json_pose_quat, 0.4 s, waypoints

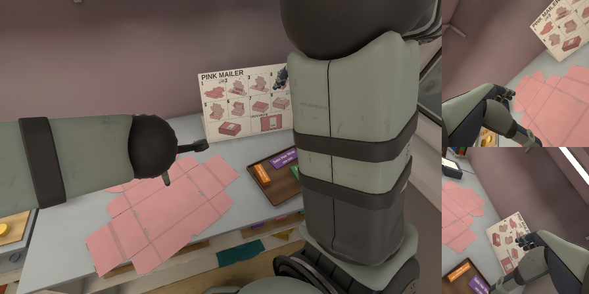R 391 -418 406, 0 0 -100, 100 0 0, 81, tips 13 -10 103, 18 89 104, 3 90 105, -11 90 102. L 428 -67 322, 0 0 -100, -100 0 0, 81, tips 13 10 103, 18 -89 104, 3 -89 105, -11 -90 102. Base. Head -32 50. Camera 118 -44 718, 55 -34 -77, -53 -85 0
{"right": {"position": [0.391, -0.418, 0.406], "rotation": [0.001, -0.707, -0.707, 0.000], "gripper": 0.081, "thumb": [0.013, -0.010, 0.103], "index": [0.018, 0.089, 0.104], "middle": [0.003, 0.090, 0.105], "ring": [-0.011, 0.090, 0.102]}, "left": {"position": [0.428, -0.067, 0.322], "rotation": [0.000, -0.707, 0.707, 0.001], "gripper": 0.081, "thumb": [0.013, 0.010, 0.103], "index": [0.018, -0.089, 0.104], "middle": [0.003, -0.089, 0.105], "ring": [-0.011, -0.090, 0.102]}, "base": [0.000, 0.000, 0.000], "head": [-0.558, 0.871]}

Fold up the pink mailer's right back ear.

{"right": {"position": [0.391, -0.418, 0.405]}, "left": {"position": [0.429, -0.067, 0.322]}, "base": [0.006, -0.071, 0.070]}
